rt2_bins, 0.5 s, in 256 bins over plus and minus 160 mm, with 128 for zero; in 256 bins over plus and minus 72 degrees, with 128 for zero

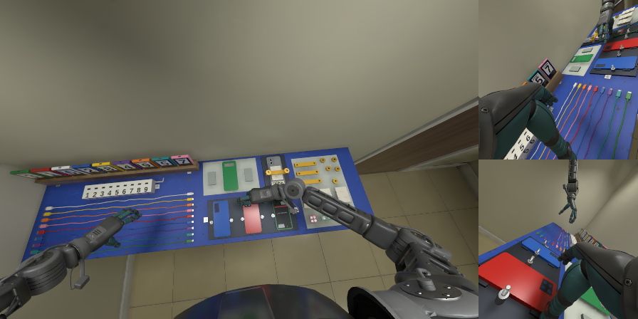R 292 -77 55, 0 31 -95, 5 95 31, 96, tips 15 -12 123, 24 106 124, 7 106 125, -10 40 67. L 252 414 155, 0 0 -100, -82 57 0, 96, tips 15 12 123, 21 -106 124, 4 -106 125, -13 -107 122. Base. Head -9 69. Camera 215 -8 818, 36 -5 -93, -15 -99 0

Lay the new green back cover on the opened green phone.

0 186 157 145 114 124 129 16 128 133 129 127 122 128 128 124 128 128 128 128 128 128 128 128 128 128 0 128 128 128 128 128 128 128 128 128 128 128 128 128 128 128 128 128
